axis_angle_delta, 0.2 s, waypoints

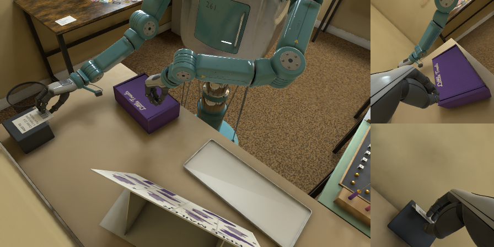R 688 -368 79, 73 -12 -67, 66 -10 74, 16, tips 15 31 124, 21 62 126, 4 63 125. L 469 -26 161, -1 5 -100, -9 99 5, 0, tips 15 -43 124, 21 -53 125, 4 -50 125. Base. Camera 976 357 790, -58 -30 -76, -54 84 8

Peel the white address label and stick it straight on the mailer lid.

right position: 0.0 0.1 0.0; rotation: 0.40 0.27 0.87 0.1; gripper: 0.3; thumb: 0.0 0.6 0.0; index: 0.0 -1.0 0.0; middle: 0.0 -0.8 0.0
left rotation: -0.64 -0.72 0.27 0.3; thumb: 0.1 -0.4 -0.1; index: 0.0 0.3 -0.1; middle: 0.0 0.1 -0.1
base: 0.0 -0.1 0.1
